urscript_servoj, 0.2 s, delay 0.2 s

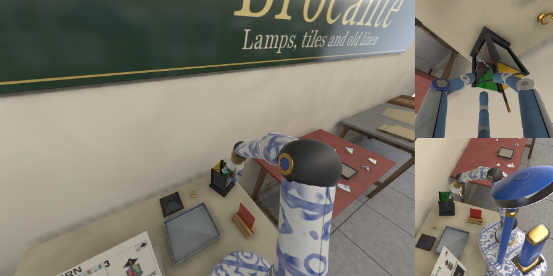R joints 0 25 15 108 -13 27 -35, 579 112 212, 36 9 -93, 48 83 27, 38, tips 0 -27 146, 23 14 146, -23 14 146. Torso joints 585. Base. Camera 27 165 826, 80 13 -58, 16 -99 0
servoj([0.0023, 0.4421, 0.2585, 1.8768, -0.2265, 0.4640, -0.6134])
rq_move(187)
set_thumb([0.000, -0.027, 0.146])
set_index([0.023, 0.014, 0.146])
set_middle([-0.023, 0.014, 0.146])
set_torso([0.585])
set_base([0.000, 0.000, 0.0000])

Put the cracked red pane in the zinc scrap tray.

servoj([-0.0037, 0.4864, 0.2652, 1.7803, -0.2179, 0.5976, -0.6253])
rq_move(202)
set_thumb([0.000, -0.022, 0.146])
set_index([0.020, 0.012, 0.146])
set_middle([-0.019, 0.012, 0.146])
set_base([0.000, 0.000, -0.0001])
